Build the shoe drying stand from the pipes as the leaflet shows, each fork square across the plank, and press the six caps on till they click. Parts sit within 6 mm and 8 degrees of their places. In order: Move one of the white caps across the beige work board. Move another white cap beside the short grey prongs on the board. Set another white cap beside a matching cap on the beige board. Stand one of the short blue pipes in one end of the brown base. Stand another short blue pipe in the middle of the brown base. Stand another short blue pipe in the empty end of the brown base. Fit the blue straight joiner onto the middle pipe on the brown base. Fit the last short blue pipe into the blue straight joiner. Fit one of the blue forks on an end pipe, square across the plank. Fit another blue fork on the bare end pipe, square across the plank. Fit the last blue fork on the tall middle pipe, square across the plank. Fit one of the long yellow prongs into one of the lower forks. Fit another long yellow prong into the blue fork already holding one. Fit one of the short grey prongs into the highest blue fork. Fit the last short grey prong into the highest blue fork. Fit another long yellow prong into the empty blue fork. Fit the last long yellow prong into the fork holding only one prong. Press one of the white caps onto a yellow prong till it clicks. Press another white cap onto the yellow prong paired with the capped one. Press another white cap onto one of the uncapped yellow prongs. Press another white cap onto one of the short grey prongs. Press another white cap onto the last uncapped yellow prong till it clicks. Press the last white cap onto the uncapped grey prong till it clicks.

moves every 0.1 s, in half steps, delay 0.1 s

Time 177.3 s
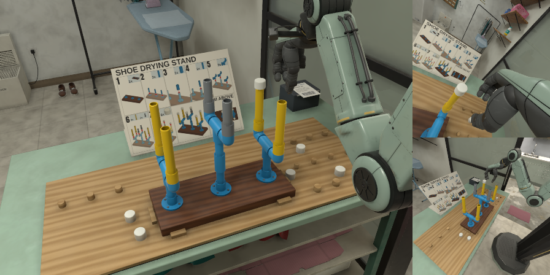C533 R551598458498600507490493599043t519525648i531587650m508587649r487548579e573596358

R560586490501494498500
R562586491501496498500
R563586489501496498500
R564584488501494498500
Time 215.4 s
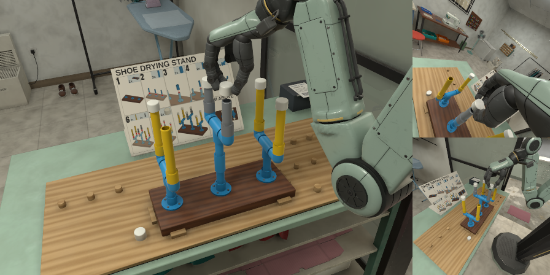C533 R508575418491599508422488562021t519535649i531575650m508575649r487550570e563595361

Rt502506499i499496499m500498500r500499502
Rt502509498i499495498m500497499r500500499
Ri499494498r500501497
Rr500501497
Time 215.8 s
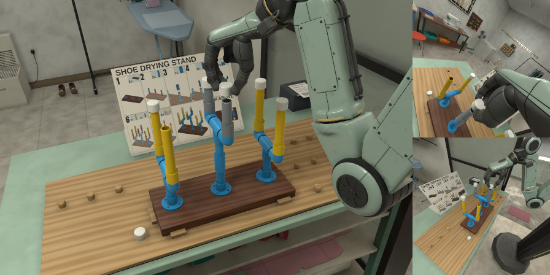C533 R507575419491599508422488562020t519535648i531575650m508574649r487550572e563595361

Rr500501497
Rt501509498
Rr500501498
hold
R500508500
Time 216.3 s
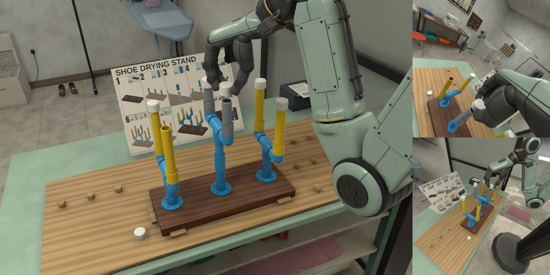C533 R508575419491599508422488562020t519536648i531575650m508574649r487551568e563595361

R501514503
R502516504499500497500
R503516502
R502516501
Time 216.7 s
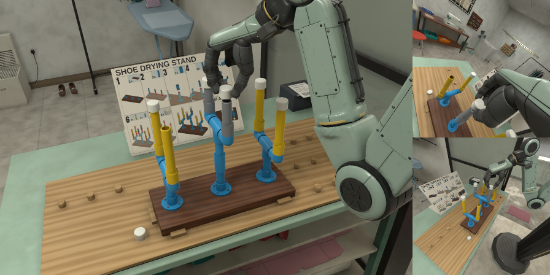C533 R508578419492599507422489562020t519536648i531575650m508574649r487552567e565595359

R500514500
R500514500
R500516500
hold
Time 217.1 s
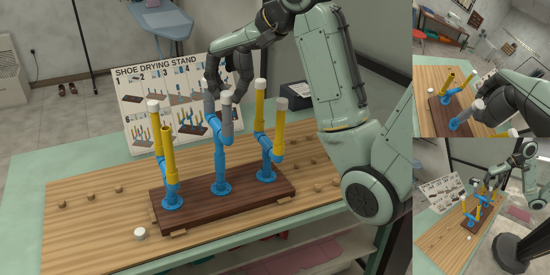C533 R508581419492599507422489562020t519536648i531575650m508574649r487552567e567596356

hold
R500500500
hold
Rt502512497i499492498m500497499r500500501
R500508500t504524493i498486496m500491497r500499502
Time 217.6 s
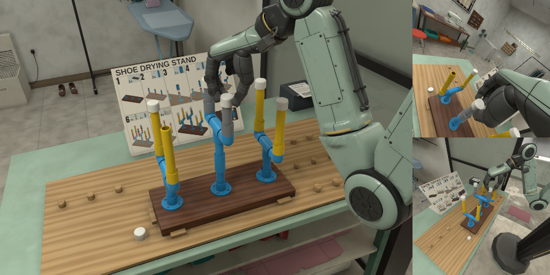C533 R508582419492599507422489562020t519536648i531575650m508574649r487552568e567596356

R500516500t505536486i497480493m499485494
R500520500t505538484i496478492m499484493r499500500
R501520498t505535485m499485493r500501499
R502522501t505535485
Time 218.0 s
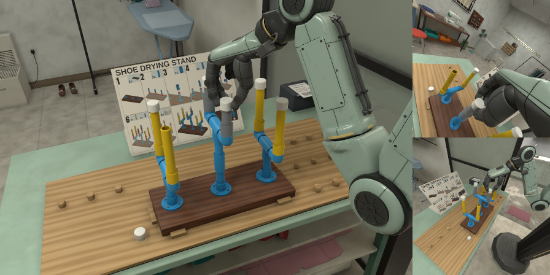C533 R508585419492599508422489562016t520538648i531575650m508572649r486551569e568597353

R499528504t505537484i496476491m499485493r500500499
R498528506i496478492m499485493
R497522508i496477492
R498500506
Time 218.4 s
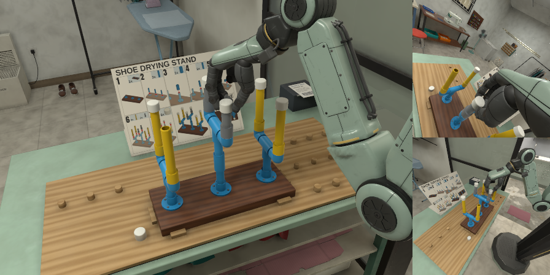C533 R508586419491599508422488562010t517541647i532577651m507564645r486551568e569597351

R498486503
R496476502
R497470501t506527489i495478492m500495497r500501499
R498480499t505522492i495480493m500497499
